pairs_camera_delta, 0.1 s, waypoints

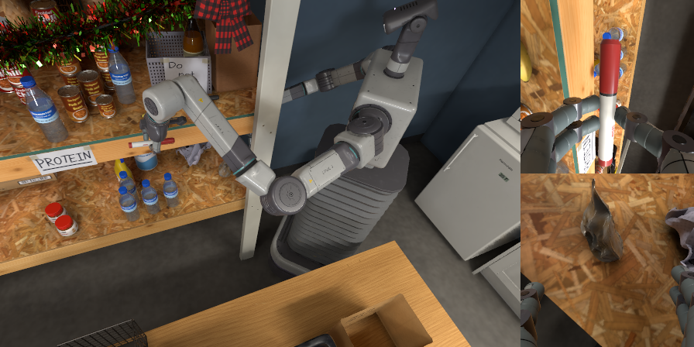R -121 -143 1633, -50 79 36, -84 -54 0, 126, tips 0 -75 146, 12 74 147, -12 74 147. L -332 -97 926, -42 33 84, 29 93 -22, 12, tips 0 15 145, 12 -15 146, -12 -14 145. Camera 1937, 10 -64 -76

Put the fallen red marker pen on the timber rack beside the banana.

R: position x=-2 y=+0 z=+0 rotation rx=+0.3 ry=+0.1 rz=-0.1 thumb thumb_x=+0 thumb_y=+0 thumb_z=+0 index index_x=+0 index_y=+0 index_z=+0 middle middle_x=+0 middle_y=+0 middle_z=+0 | L: position x=-10 y=-77 z=+63 rotation rx=-1.3 ry=+5.6 rz=-2.5 grip=-12 thumb thumb_x=+0 thumb_y=-9 thumb_z=-4 index index_x=+0 index_y=+6 index_z=-2 middle middle_x=+0 middle_y=+9 middle_z=-4
